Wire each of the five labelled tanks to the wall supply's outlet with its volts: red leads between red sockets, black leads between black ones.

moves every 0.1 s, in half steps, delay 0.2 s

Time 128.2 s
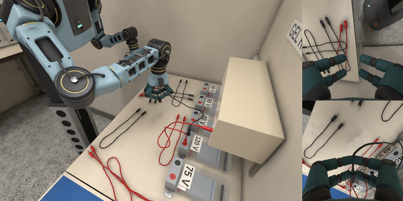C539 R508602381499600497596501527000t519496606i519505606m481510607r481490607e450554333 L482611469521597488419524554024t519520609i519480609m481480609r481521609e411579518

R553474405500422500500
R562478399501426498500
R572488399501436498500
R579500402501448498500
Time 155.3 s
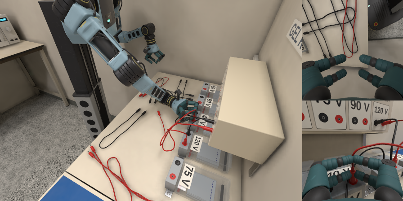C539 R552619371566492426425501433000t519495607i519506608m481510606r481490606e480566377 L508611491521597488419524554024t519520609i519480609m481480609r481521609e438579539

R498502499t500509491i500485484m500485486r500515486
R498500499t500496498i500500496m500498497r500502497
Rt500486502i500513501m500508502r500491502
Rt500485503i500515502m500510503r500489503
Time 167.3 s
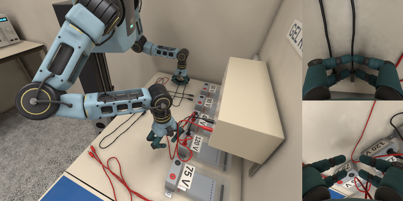C539 R515622338515599499588487546024t519480609i519520609m481520609r481480609e432559326 L551646477501600500407501536000t519507609i519492609m481487609r481513608e480582506

Lt500486485i500523476m500523477r500477478
L498508503502500501500t500484484i500523474m500523476r500477477
Lt500485485i500522475
Li500522476
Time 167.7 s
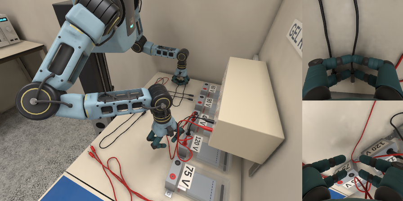C539 R515622338515599499588487546024t519480609i519520609m481520609r481480609e432559326 L551647477501600499407501536000t519505608i519494608m481489607r481510607e480582506

L499502502500502500500r500479479
L500478500499506492500
L502450494495516484500
L501428478492536477500
L497426463493558475500
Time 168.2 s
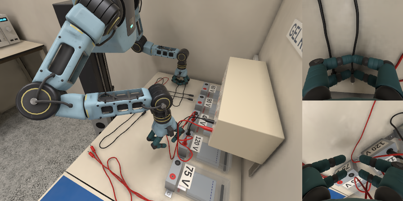C539 R515622338515599499588487546024t519480609i519520609m481520609r481480609e432559326 L551647477501600500407501537000t519505607i519494607m481490607r481510606e480582506

L487440451497574478500
L481454449499584482500
Rm500500501 L473468453501588486500
L471478459504588488500
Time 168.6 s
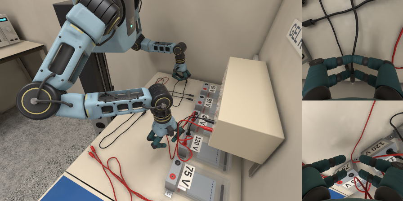C539 R515622338515599499588487546024t519480609i519520609m481520609r481480609e432559326 L551634472515599494422515561000t519505607i519494607m481490607r481510607e476580512

L470482463507588488500
L472484467507588488500
L475484467504590488500e518480530
L478486466501590488500
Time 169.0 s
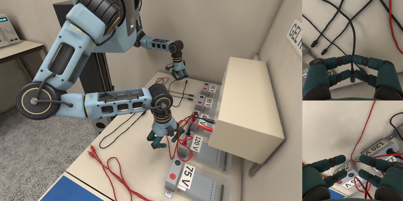C539 R515622338515599499588488546024t519480609i519520609m481520610r481480609e432559326 L547630464518598488465518592000t519505607i519494607m481490607r481510607e478576519

Rm500500499 L480484456489586487500
L481484444478580489500
L479484427458560494500
L477484413440540503500
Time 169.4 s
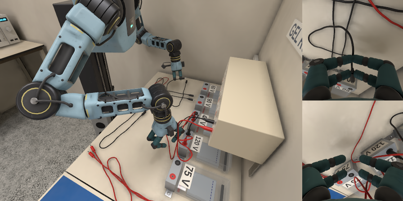C539 R515622338515599498588487546024t519480609i519520609m481520610r481480609e432559326 L543627458517597481511517598000t519505607i519494607m481490607r481510607e481573524

L474480404431512514500
L473478401426492523500
L475476402428476531500e460528463
L475474405431468536500e454532454
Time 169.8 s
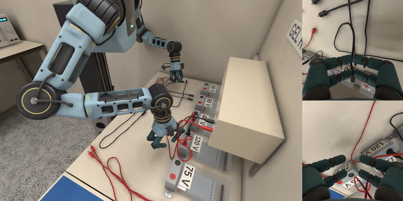C539 R515622338515599498588488546024t519480609i519520609m481520609r481480609e432559326 L539624442508586449543543579000t519505607i519494607m481490607r481510607e482572525

L479470410435462541500
L483468415438460544500
L489466420442458549500
L491464424444458553500
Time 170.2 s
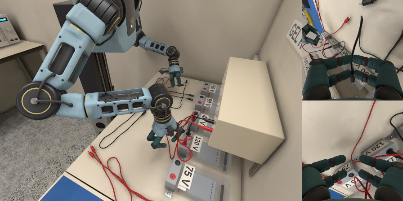C539 R515622338515599498588488546024t519480609i519520609m481520609r481480609e432559326 L535619425504560420521578559000t519505607i519494607m481490607r481510607e475577518

L496462430446458557500
L502462437449458559500
L508462442451460563500
L513462445453462564500
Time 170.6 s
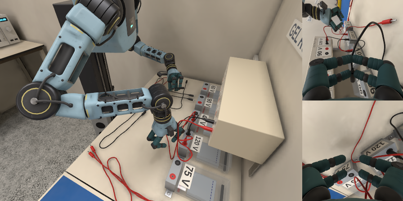C539 R515622338515599498588488546024t519480609i519520609m481520609r481480609e432559326 L534613411512532406483594530000t519505607i519494607m481490607r481510607e467581508

L519464450453466567500
L526468452455468568500
L532474456454470570500
L536478457455472571500
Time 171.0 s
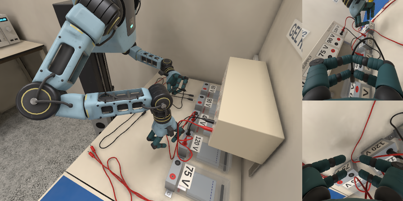C539 R515622338515599498588487546024t519480609i519520609m481520609r481480609e432559326 L537606401526512404445583495000t519505607i519494607m481490607r481510607e461583497

L544486458455474571500
L553496455457478572500
L563514452461484570500
L566530451470490565500
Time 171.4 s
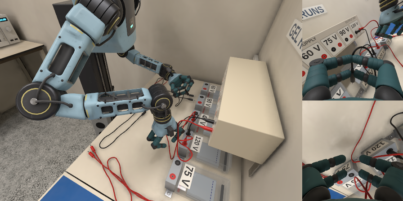C539 R515622338515599498588487546024t519480609i519520609m481520609r481480609e432559326 L543602393540500408420549465000t519505607i519494607m481490607r481510607e460583485

L558546458479494549500e565500456
L544552468489498532500e563500472
L523540482e544500488
L509522494501500506500
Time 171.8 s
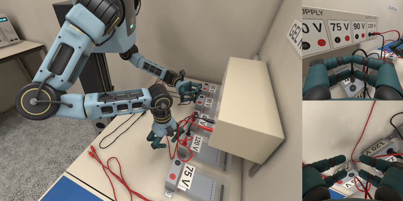C539 R515622338515599499588487546024t519480609i519520609m481520609r481480609e432559326 L554606385547498412412507453000t519505607i519494607m481490607r481510607e468584474

hold
hold
hold
hold
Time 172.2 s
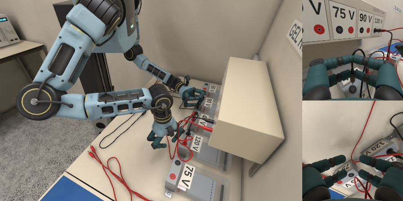C539 R515622338515599499588487546024t519480609i519520609m481520609r481480609e432559326 L558611382548499412412500452000t519505607i519494607m481490607r481510607e473584473

hold
Le506500509
Le513502517
L499502504e517502520
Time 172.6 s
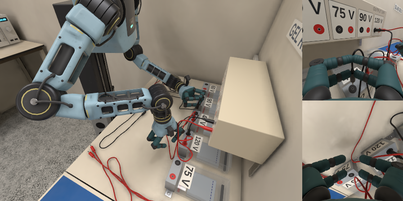C539 R515622338515599499588487546024t519480609i519520609m481520609r481480609e432559326 L557611382548500412412500452000t519505607i519494607m481490607r481510607e473584473

L499508504e513502509
L498518503e507500498
L499524502
L499524502
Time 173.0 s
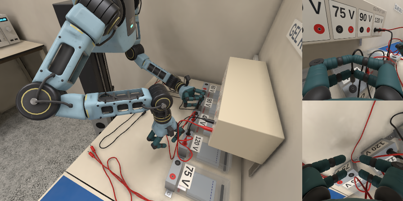C539 R515622338515599499588487546024t519480609i519520609m481520609r481480609e432559326 L558611382548500412412500452000t519505607i519494607m481490607r481510607e475584475

L499520502
L499516502
hold
hold
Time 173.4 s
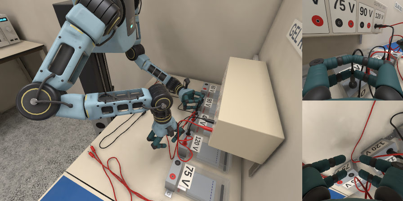C539 R515622338515599499588487546024t519480609i519520609m481520609r481480609e432559326 L558616382548500412412500452000t519505607i519494607m481490607r481510607e476584473

hold
hold
hold
Le507502508
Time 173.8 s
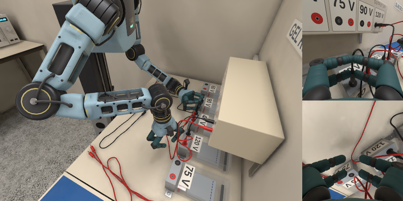C539 R515622338515599499588487546024t519480609i519520609m481520609r481480609e432559326 L557616382548500412412500452000t519505607i519494607m481490607r481510607e477583473

Le513502517
L500506503
L499512502
L500520500
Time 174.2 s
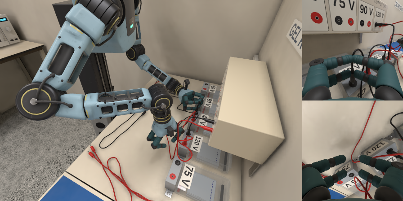C539 R515622338515599499588487546024t519480609i519520609m481520609r481480609e432559326 L558617382548500412412500452000t519505607i519494607m481490607r481510607e477584474

L500526500
L500526500
L502520501
hold
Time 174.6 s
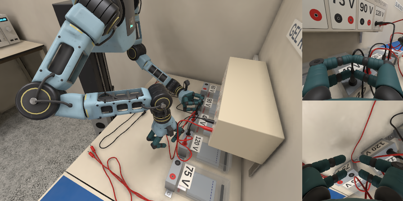C539 R514622338515599499588487546024t519480609i519520609m481520609r481480609e432559326 L557618382548500412412500452000t519505607i519494607m481490607r481510607e479583473

hold
hold
hold
L502510504t500487487i500520479m500520480r500480481
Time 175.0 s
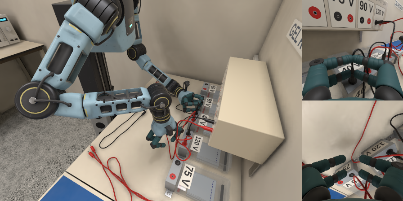C539 R514622338515599498588487547024t519480609i519520609m481520609r481480609e432559326 L557619382548499412412501452000t519505607i519494607m481490607r481510607e479583472

L501502506t500496494i500510490m500512490r500489491e498502509
Lt500509500i500493499m500497499r500503500e498502509
L499502504t500515502i500486502m500490502r500510502
Lt500515502i500483503m500489502r500511502
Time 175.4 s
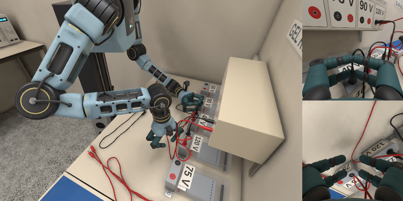C539 R514622338515599498588487546024t519480609i519520609m481520609r481480609e432559326 L557619382548500412412501452000t519505607i519494607m481490607r481510607e479583473

Lt500510502i500488503m500490503r500510503
Lt500503500i500495501m500496501r500504501
hold
L499498502t500499500m500501500r500499500
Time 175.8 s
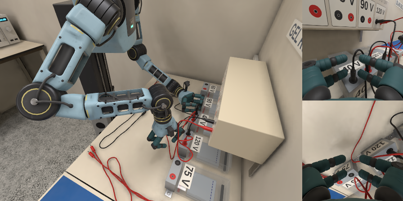C539 R515622338515599499588488546024t519480609i519520609m481520609r481480609e432559326 L558619382548500412412500452021t519519609i519482609m481482608r481518608e479584474

hold
L500496503
hold
hold
